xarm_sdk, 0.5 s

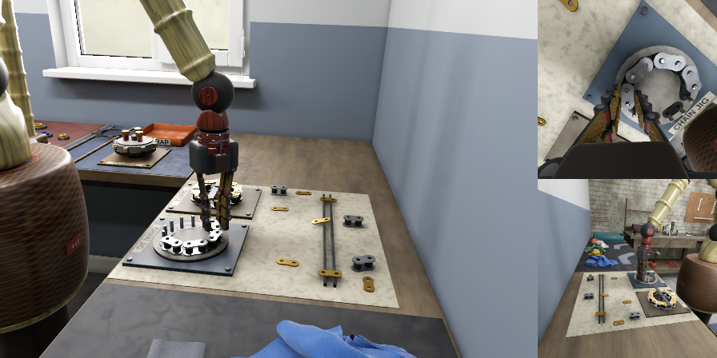R 529 29 848, 0 0 -100, -77 -64 0, 22. Base. Camera 749 -735 1261, -13 92 -37, 99 15 4
arm.set_servo_cartesian([528.7, 29.1, 847.9, 179.9, 0.0, -50.4])
arm.set_gripper_position(144)
base.move(0.0, 0.0, 0.0)

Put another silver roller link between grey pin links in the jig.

arm.set_servo_cartesian([528.7, 29.3, 847.3, 179.9, -0.1, -50.4])
arm.set_gripper_position(244)
